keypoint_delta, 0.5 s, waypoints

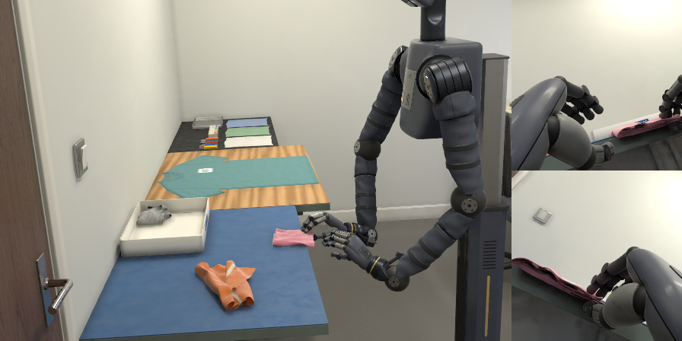R 133 748 1931, -92 28 -27, -29 -96 -1, 9, tips 15 35 125, 21 58 126, 4 59 127, -13 57 121, -28 62 109. L 195 737 1781, -77 22 59, 28 96 1, 40, tips 15 -19 124, 21 -75 126, 4 -74 125, -13 -75 122, -27 -77 109. Base. Camera 748, -1 26 97, 100 6 0

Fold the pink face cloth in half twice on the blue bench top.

R500499500499493500503511500t500511500i500493500m500496499r500495501l501489500 L501499501497498498499507498t500500500l500501500 B500500500
